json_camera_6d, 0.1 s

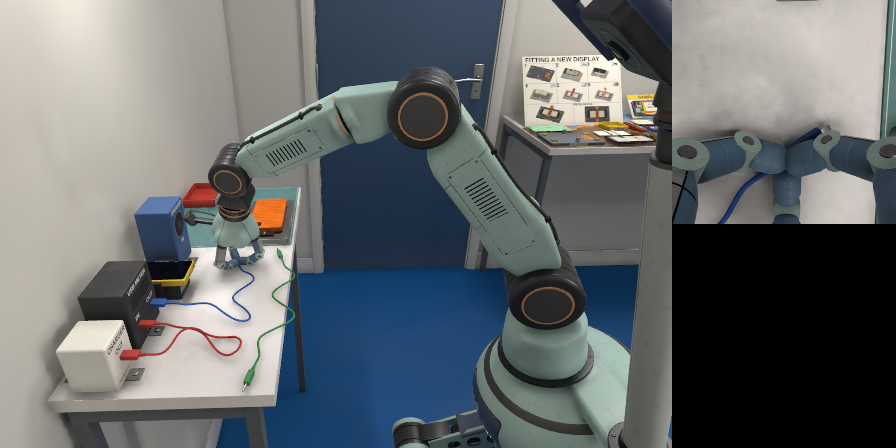R -216 86 945, -13 72 68, 55 -52 66, 0, tips 0 -6 133, 7 5 130, -7 6 133. Base. Camera 516, -2 -88 -47
{"arm": {"position": [-0.216, 0.086, 0.945], "rotation": [-0.827, -0.457, 0.326, 0.546, -0.516, 0.661], "gripper": 0.000, "thumb": [0.000, -0.006, 0.133], "index": [0.007, 0.005, 0.130], "middle": [-0.007, 0.006, 0.133]}, "base": [0.000, 0.000, 0.000]}

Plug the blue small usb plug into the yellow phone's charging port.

{"arm": {"position": [-0.215, 0.087, 0.946], "rotation": [-0.828, -0.452, 0.331, 0.545, -0.516, 0.660], "gripper": 0.000, "thumb": [0.000, 0.003, 0.126], "index": [-0.002, -0.002, 0.124], "middle": [0.005, -0.003, 0.124]}, "base": [0.000, 0.000, 0.000]}
